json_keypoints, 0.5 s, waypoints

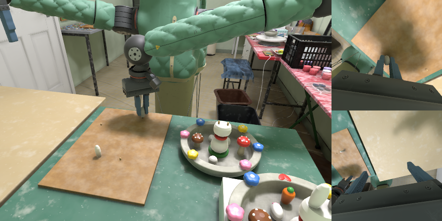R 755 -302 296, 0 0 -100, 0 -100 0, 110. L 612 44 39, 0 0 -100, 64 -77 0, 15. Camera 1185 274 406, -83 -21 -51, -25 97 1
{"right": {"points": [755.1, -302.4, 415.6, 754.8, -237.4, 295.6, 754.8, -367.4, 295.6]}, "left": {"points": [612.3, 44.2, 159.3, 623.5, 30.9, 39.3, 600.9, 58.0, 39.3]}}

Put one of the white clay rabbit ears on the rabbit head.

{"right": {"points": [754.6, -302.1, 415.9, 754.4, -237.3, 295.8, 754.4, -367.3, 296.0]}, "left": {"points": [681.5, 209.7, 241.2, 685.1, 195.1, 121.2, 678.7, 224.3, 121.2]}}
